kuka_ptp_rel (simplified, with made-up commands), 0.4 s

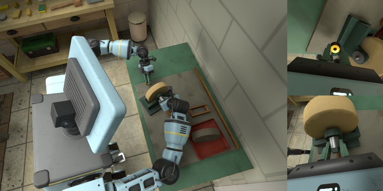R joints 88 2 -62 71 -93 74 -44, 508 141 975, -14 65 -75, 98 22 0, 27. L joints 98 66 -85 92 -62 73 35, 481 319 939, -7 -55 -83, 29 -81 51, 27. Torso joints 451. Base. Camera 289 -301 1922, 11 47 -87, 94 -33 -6

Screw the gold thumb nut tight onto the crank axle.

R: GRIP(0.3)
L: PTP_REL {A1 -8.87, A2 3.65, A3 4.62, A4 -3.22, A5 21.19, A6 -4.36, A7 -5.78}
L: GRIP(21.9)
